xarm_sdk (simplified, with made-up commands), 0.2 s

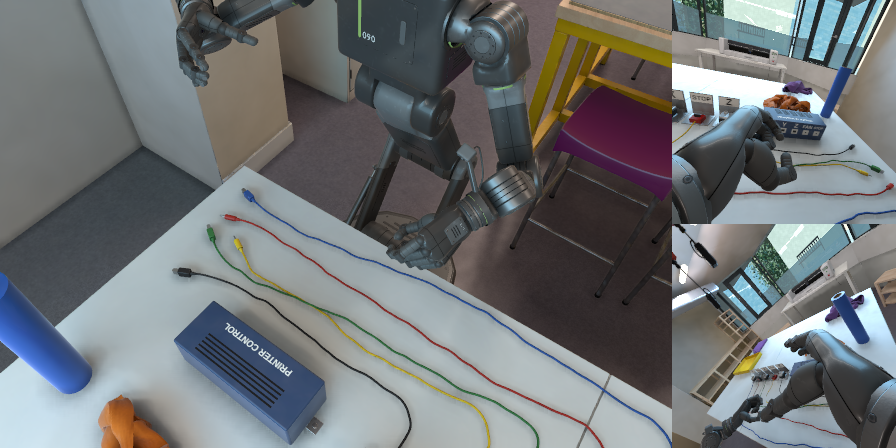R 438 -65 427, -4 98 -18, 99 6 9, 96, tips 15 -12 123, 21 106 124, 4 106 125, -13 107 122, -28 104 102. L 440 298 186, 38 -72 -58, -92 -30 -24, 11, tips 17 -28 106, 18 -64 107, 6 -43 73, -10 -40 65, -21 -39 58. Base. Camera 914 599 953, -46 -42 -78, -64 76 -3
right.set_servo_cartesian([438.5, -64.7, 427.0, 154.6, -78.2, 118.3])
right.set_gripper_position(850)
right.move_thumb(14.9, -12.1, 123.1)
right.move_index(21.1, 105.6, 124.2)
right.move_middle(3.9, 106.3, 125.3)
right.move_ring(-12.5, 106.7, 121.6)
right.move_little(-28.1, 104.4, 102.2)
left.set_servo_cartesian([439.7, 297.7, 186.2, -157.4, -51.2, -90.0])
left.set_gripper_position(96)
left.move_thumb(17.0, -27.8, 105.6)
left.move_index(17.7, -64.2, 107.1)
left.move_middle(6.2, -43.3, 73.0)
left.move_ring(-10.1, -40.0, 64.9)
left.move_little(-21.4, -39.4, 58.5)
base.move(0.0, 0.0, 0.0)

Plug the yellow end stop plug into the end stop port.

right.set_servo_cartesian([438.5, -64.8, 426.9, 154.7, -78.2, 118.3])
left.set_servo_cartesian([455.9, 255.1, 165.6, -162.3, -44.4, -94.4])
left.set_gripper_position(114)
left.move_thumb(16.9, -27.3, 106.2)
left.move_index(17.4, -67.1, 107.6)
left.move_middle(6.1, -43.4, 75.1)
left.move_ring(-10.1, -40.0, 66.7)
left.move_little(-21.5, -39.0, 60.1)
base.move(-0.2, -0.2, 0.0)
